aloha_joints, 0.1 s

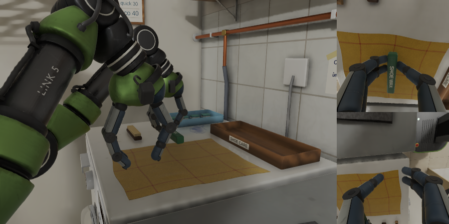R joints -51 30 104 -31 -104 -145, 462 165 98, 0 0 -100, -100 0 0, 38, tips 0 -28 146, 12 27 147, -12 26 147. L joints 21 26 105 14 -93 163, 603 398 69, 1 0 -100, 100 -1 1, 14, tips 0 15 145, 12 -17 146, -12 -17 146. Torso joints 522. Base. Camera 363 -229 257, 35 91 -21, 93 -36 -1
[0.373, 0.457, 1.839, 0.243, -1.624, 2.852, 0.11, 0.000, 0.015, 0.145, 0.012, -0.017, 0.146, -0.012, -0.017, 0.146, -0.894, 0.529, 1.815, -0.545, -1.820, -2.531, 0.30, 0.000, -0.028, 0.146, 0.012, 0.027, 0.147, -0.012, 0.026, 0.147, 0.522, 0.000, 0.000, 0.000]

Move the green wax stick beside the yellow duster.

[0.265, 0.381, 1.909, 0.179, -1.607, 2.933, 0.00, 0.000, -0.001, 0.139, 0.012, -0.004, 0.142, -0.012, -0.004, 0.141, -0.894, 0.530, 1.814, -0.545, -1.819, -2.531, 0.30, 0.000, -0.028, 0.146, 0.012, 0.027, 0.147, -0.012, 0.027, 0.147, 0.522, 0.000, 0.000, 0.000]
